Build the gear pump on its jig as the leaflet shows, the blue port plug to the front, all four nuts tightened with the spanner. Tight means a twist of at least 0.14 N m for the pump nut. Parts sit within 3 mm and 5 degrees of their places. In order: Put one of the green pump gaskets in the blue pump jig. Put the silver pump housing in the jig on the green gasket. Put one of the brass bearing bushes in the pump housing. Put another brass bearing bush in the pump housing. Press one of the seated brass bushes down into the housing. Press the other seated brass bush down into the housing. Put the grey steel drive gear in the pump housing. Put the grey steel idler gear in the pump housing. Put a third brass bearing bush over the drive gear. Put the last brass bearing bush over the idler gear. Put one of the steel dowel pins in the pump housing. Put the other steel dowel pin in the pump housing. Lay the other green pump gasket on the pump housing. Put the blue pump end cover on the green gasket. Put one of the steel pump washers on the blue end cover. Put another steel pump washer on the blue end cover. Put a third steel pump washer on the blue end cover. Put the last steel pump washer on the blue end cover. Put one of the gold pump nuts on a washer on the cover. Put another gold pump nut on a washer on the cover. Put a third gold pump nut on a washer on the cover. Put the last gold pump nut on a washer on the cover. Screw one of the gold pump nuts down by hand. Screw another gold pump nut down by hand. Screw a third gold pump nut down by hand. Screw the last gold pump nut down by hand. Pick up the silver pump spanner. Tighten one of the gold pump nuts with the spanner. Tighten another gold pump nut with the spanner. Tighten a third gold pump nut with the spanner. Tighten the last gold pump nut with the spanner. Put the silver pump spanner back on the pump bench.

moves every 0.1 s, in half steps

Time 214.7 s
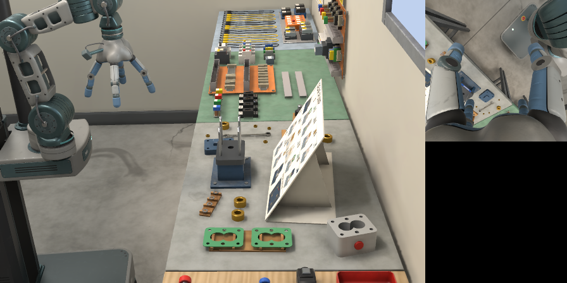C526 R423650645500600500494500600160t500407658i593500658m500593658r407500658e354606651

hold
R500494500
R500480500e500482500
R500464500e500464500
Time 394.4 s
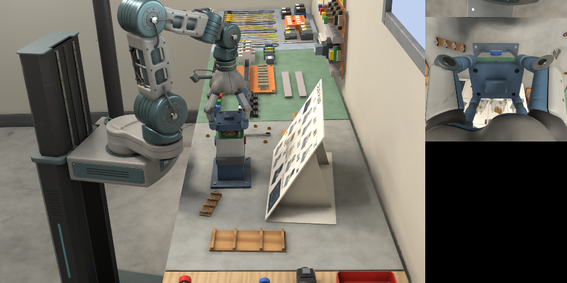C526 R502680651501600500574499567111t500436657i565500658m500566657r434500658e450588608

R500508500
R500508500
R500510500
R500510500
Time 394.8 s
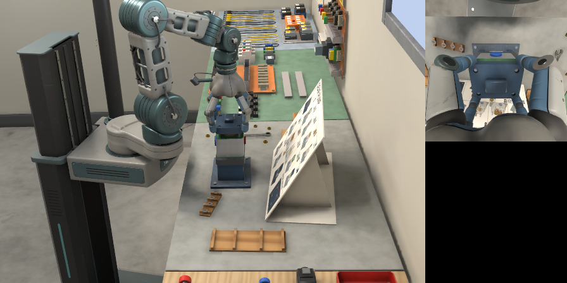C526 R502682651501600500574499567111t500436657i565500658m500566657r434500658e451588609

R500508500
R500508500
R500508500
R500508500
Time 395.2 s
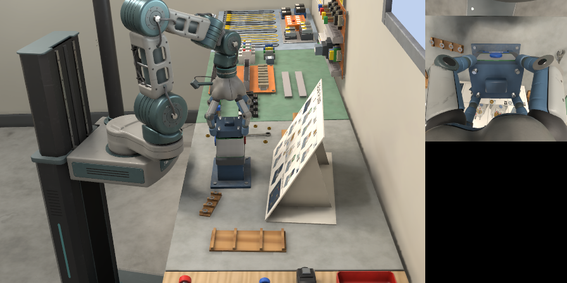C526 R502685651501600500574499567111t500436657i565500658m500566657r434500658e452588609

R500506500
hold
R500500500
Ri477500498m499476498r524500498
hold
hold
R500498500
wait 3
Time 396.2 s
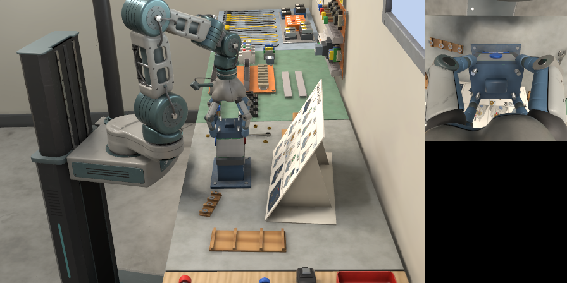C526 R502686651501600500574499567111t500436657i565500658m500566657r434500658e453588610

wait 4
R500500500500500500500t500512500i482500499m499481499r519500499
Rt500504500i493500500m500493500r507500500
Rt500499500i501500500m500501500r499500500
Rt500497500i503500500m500503500r497500500
Rt500495500i505500500m500505500r495500500
Rt500492500i508500500m500507500r492500500
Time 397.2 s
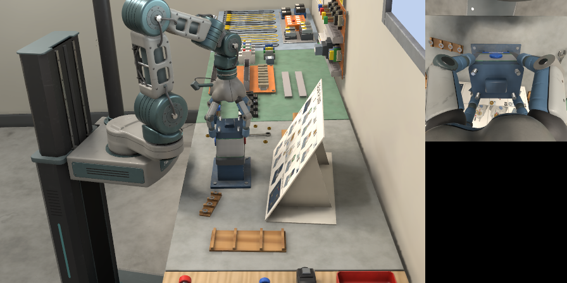C526 R502686651501600500574500567120t500431657i569500658m500570657r430500658e453587610

Rt500494500i505500500m500504500r495500500
Rt500497500r498500500
hold
hold
R500484500t500512501i490500500m500489500r510500500
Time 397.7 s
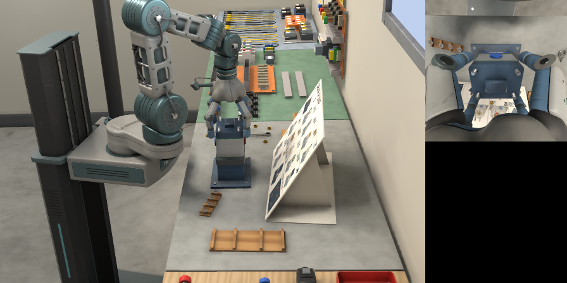C526 R502686651501600500574500567127t500427657i572500658m500573657r427500658e453587610

R499464498t500513501i488500500m500488500r512500500
R498448496t500512500i489500500m500488500r511500500
R496440491500502500500t500498500i489500500m500488500r511500500
R487448464500506500500i488500500m500488500r512500500
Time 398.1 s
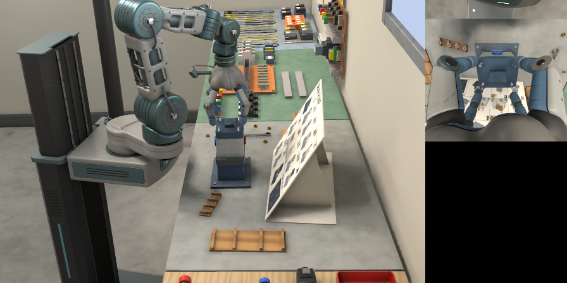C526 R501674649501600500575499566102t500437658i558500658m500558658r441500658e448588606

R476464434501512502500i488500500m500488500r512500500
R468488409501516502500i488500500m500488500r512500500
R463514398498520501500i488500500m500488500r512500500
R464542400498522501500i487500500m500488500r512500500
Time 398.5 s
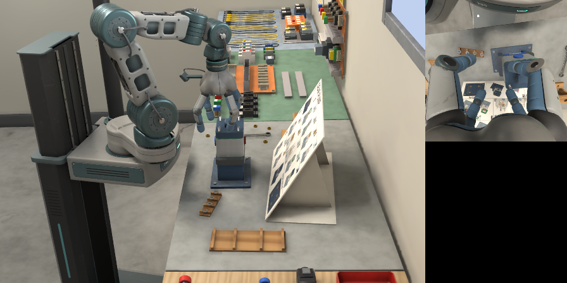C526 R494674630501600501583499556091t500434658i544500658m500544658r455500658e433590599

R467562408498522501500i487500500m500487500r513500500e457490497
R471580423498522501500i487500500m500487500r513500500e483482505
R475594437500522500500i487500500m500487500r513500500e507486512
R485604454500520500500i495500500m500495500r506500500e536492517
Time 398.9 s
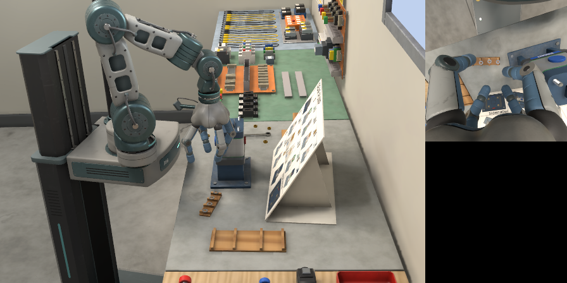C526 R489692614500600501591500542076t500434658i529500658m500529658r470500658e429588600

R488606466498520501500t500515499i483500492m500483492r517500492e557500517
R494594481497516499500t500504500i496500500m500496500r505500500e561508515
R495578489499512498500t500511500i498500501m500498501r503500501e550520515
R495556498t500512500e536522513
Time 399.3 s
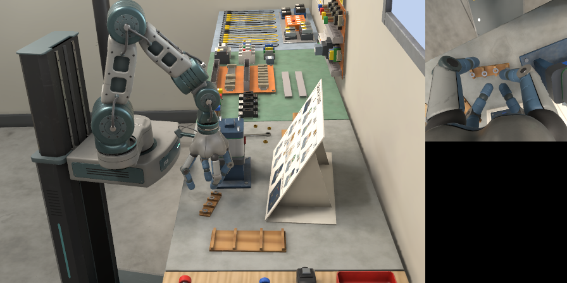C526 R487711610499600500595501532060t500444658i523500657m500523657r477500657e441590603

R503538501500504500500t500512500e521514508
R503520501t500512499
Rt500513500
Rt500512500
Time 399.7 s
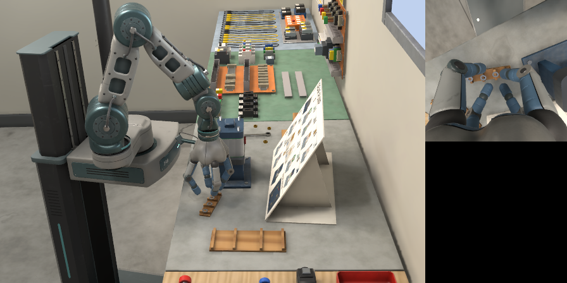C526 R487715610499600500595501531043t500461658i524500658m500524657r477500658e445592604

Rt500512500
Rt500512500
Rt500508497i487500494m500487494r513500494
Rt500517491i471500483m500471483r529500483
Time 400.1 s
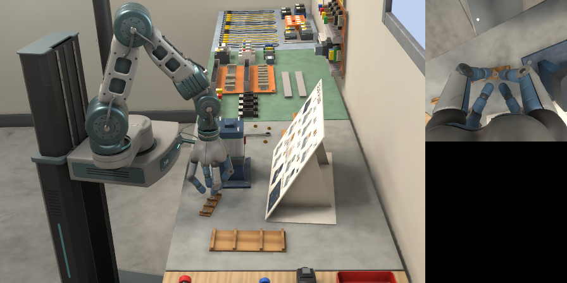C526 R487715610499600500595501531023t500475656i517500655m500517655r483500655e444592604

R500502500t500503499i496500498m500496498r504500498
R499514498500502500500t500508498i493500497m500493497r506500497
R499528498t500510496i485500491m500484490r515500491
R499532498501502497500t500494503i509500504m500508504r491500504
